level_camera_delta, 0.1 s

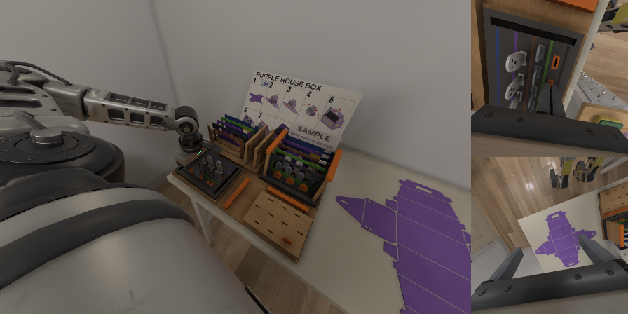R 437 56 -77, 0 100 0, -73 0 68, 110. L -129 432 357, 0 100 0, -59 0 -81, 2. Base. Head 43 45. Camera 482, 0 71 71, 100 0 0

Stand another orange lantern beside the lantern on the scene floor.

R500500500 L500500500500500500512 B500500500
